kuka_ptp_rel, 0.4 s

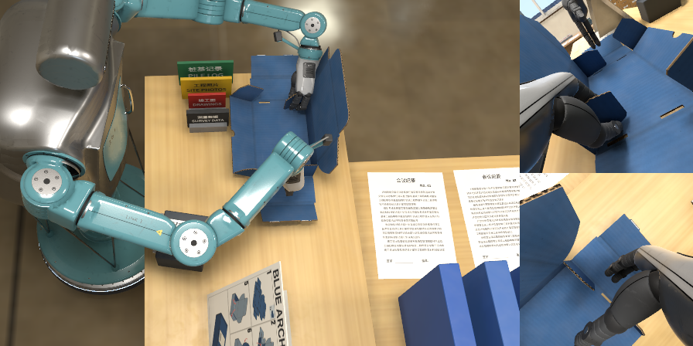R joints 88 15 -71 73 79 -92 132, 573 -12 103, -13 72 -69, 20 -66 -73, 90, tips 15 -6 125, 21 99 125, 4 99 125. L joints 65 30 -39 55 95 -85 -64, 574 211 17, -17 -22 -96, -24 96 -17, 0, tips 22 -41 123, 20 -54 126, 4 -48 122. Torso joints 229. Base. Camera 479 -662 1453, 2 41 -91, 99 10 6

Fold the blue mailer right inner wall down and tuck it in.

R: PTP_REL {A1 -1.30, A2 1.56, A3 0.16, A4 0.07, A5 -0.14, A6 0.76, A7 -1.71}
